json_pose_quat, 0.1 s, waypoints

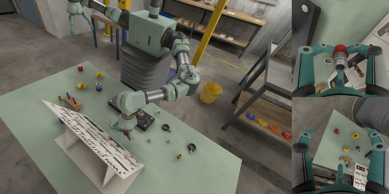R 346 -350 310, 0 0 -100, 0 100 0, 142, tips 0 -82 147, 71 41 147, -71 41 147. L 581 298 48, 0 -1 -100, 49 87 -1, 31, tips 0 24 132, 21 -11 132, -21 -11 132. Base. Camera 863 527 685, -62 -34 -71, -60 79 13
{"right": {"position": [0.346, -0.350, 0.310], "rotation": [0.000, 0.000, 1.000, -0.002], "gripper": 0.142, "thumb": [0.000, -0.082, 0.147], "index": [0.071, 0.041, 0.147], "middle": [-0.071, 0.041, 0.147]}, "left": {"position": [0.581, 0.298, 0.048], "rotation": [0.000, 0.253, 0.967, -0.003], "gripper": 0.031, "thumb": [0.000, 0.024, 0.132], "index": [0.021, -0.011, 0.132], "middle": [-0.021, -0.011, 0.132]}, "base": [0.000, 0.000, 0.000]}

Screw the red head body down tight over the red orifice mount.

{"right": {"position": [0.345, -0.350, 0.310], "rotation": [-0.001, 0.000, 1.000, 0.000]}, "left": {"position": [0.567, 0.281, 0.058], "rotation": [0.000, 0.196, 0.981, -0.003], "gripper": 0.017, "thumb": [0.000, 0.010, 0.123], "index": [0.000, 0.000, 0.117], "middle": [0.000, 0.000, 0.117]}}
